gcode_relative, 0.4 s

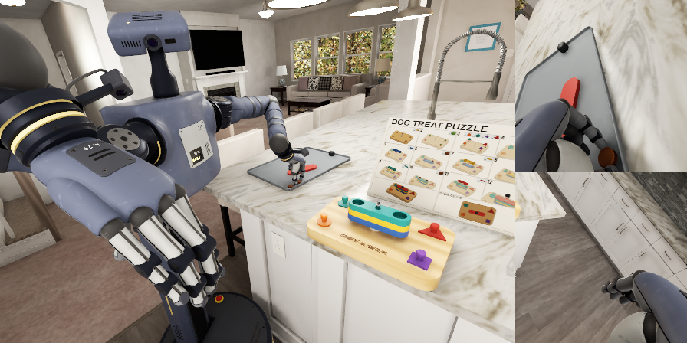R 366 -439 1233, 0 0 -100, 100 0 0, 96, tips 15 -12 123, 21 106 124, 4 106 125, -13 107 122, -28 104 102. L 338 359 935, 0 0 -100, -35 -94 0, 10, tips 15 -29 124, 15 -64 126, 6 -44 72, -10 -40 64, -22 -39 58. Base. Camera 540 -584 1409, -35 85 -40, 94 34 -9

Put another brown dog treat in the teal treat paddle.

T2 G91 G1 X17.9 Y-21.3 Z28.8 A0.0 B-0.1 C-2.0 S0.0
T2 M100 (middle) 0.0 -0.1 -1.0
T2 M100 (ring) 0.0 -1.0 -0.7
T2 M100 (little) 0.8 -1.0 -0.8
